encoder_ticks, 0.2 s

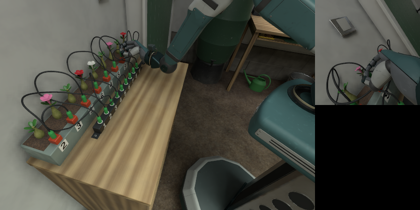R joints -19 58 99 -67 80, 721 272 984, 56 82 -11, 83 -54 14, 0, tips 18 38 106, 19 51 108, 6 45 63. Torso joints 657. Base. Camera 112 580 1335, 50 -47 -72, -64 -77 6
1826,2707,3175,1286,2956,0,18,38,106,19,51,108,6,45,63,657,0,0,2048

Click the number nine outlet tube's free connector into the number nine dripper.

1826,2706,3173,1298,2947,0,19,44,103,20,45,104,6,45,63,657,0,0,2048
